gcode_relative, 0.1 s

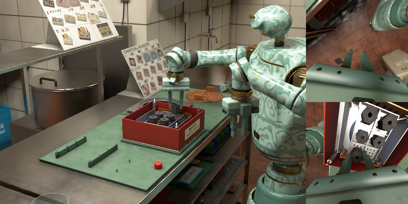R 493 -88 990, 0 0 -100, 99 -13 0, 34. L 368 343 1038, 0 0 -100, -99 -13 0, 25. Base. Camera 818 1520 1567, -13 -94 -32, -99 14 -1

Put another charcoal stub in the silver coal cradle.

T1 G91 G1 X-0.3 Y-0.4 Z-2.8 A0.0 B0.0 C0.0 S28.8
